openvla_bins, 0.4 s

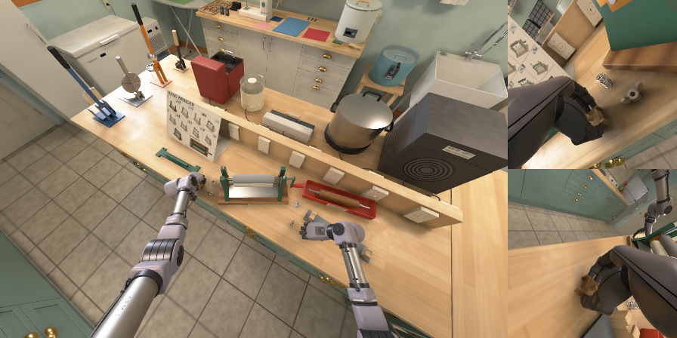R 273 325 829, 1 36 93, -100 -2 2, 30, tips 16 24 124, 22 69 125, 5 69 125, -13 68 122, -32 65 110. L -307 96 962, -14 43 89, -48 76 -44, 30, tips 15 -25 124, 23 -70 125, 5 -70 125, -13 -69 121, -32 -67 109. Base. Head 0 60. Camera 902, 0 -50 -87

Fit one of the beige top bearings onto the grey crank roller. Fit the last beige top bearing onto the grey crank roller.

128 126 125 128 128 128 41 128 128 128 128 128 128 128 128 128 128 128 128 128 128 128 128 126 125 128 128 128 40 128 128 128 128 128 128 128 128 128 128 127 128 128 129 128 128 128 128 128 128
